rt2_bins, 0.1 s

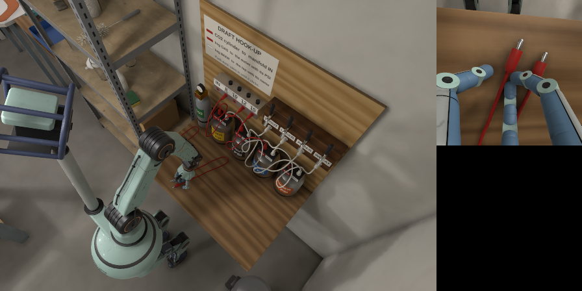R 291 30 16, -32 12 -94, 46 89 -4, 19, tips 0 -34 146, 9 5 147, -7 6 146. Base. Camera 4 -505 1444, 36 33 -87, 68 -74 0

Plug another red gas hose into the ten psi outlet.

0 127 126 129 128 128 128 215 128 128 128 128 128 128 127 127 128 128 128 128
